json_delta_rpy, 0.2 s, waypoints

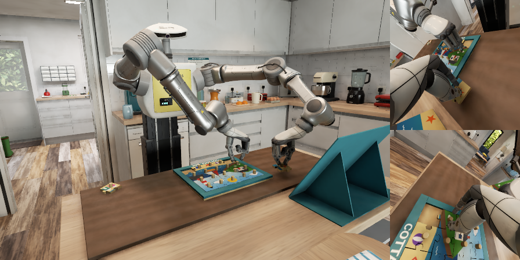R 524 113 59, 0 0 -100, 22 98 0, 11, tips 15 31 135, 16 70 136, 7 47 76, -11 44 70. L 670 214 69, 0 0 -100, 55 83 0, 1, tips 16 -37 134, 18 -61 136, 7 -48 74, -11 -45 65. Base. Camera 1256 -472 412, -86 45 -24, 47 88 -3

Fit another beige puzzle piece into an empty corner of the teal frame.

{"right": {"position": {"x": -3.7, "y": -25.0, "z": 11.7}, "rotation": {"roll": -0.1, "pitch": 0.0, "yaw": 1.0}, "thumb": {"thumb_x": 0.4, "thumb_y": 0.2, "thumb_z": 0.0}, "index": {"index_x": -0.2, "index_y": 0.0, "index_z": 0.0}, "middle": {"middle_x": 0.0, "middle_y": 0.1, "middle_z": 1.4}, "ring": {"ring_x": 0.5, "ring_y": 0.0, "ring_z": 1.3}}, "left": {"position": {"x": -15.1, "y": -22.4, "z": 17.0}, "rotation": {"roll": 0.5, "pitch": -0.1, "yaw": 7.8}, "thumb": {"thumb_x": 0.0, "thumb_y": -5.3, "thumb_z": -1.3}, "index": {"index_x": 0.5, "index_y": 5.5, "index_z": -1.1}, "middle": {"middle_x": 0.0, "middle_y": 0.0, "middle_z": 0.1}, "ring": {"ring_x": 0.0, "ring_y": 0.0, "ring_z": -0.1}}, "base": {"forward": -0.1, "left": 0.0, "turn_left": 0.0}}
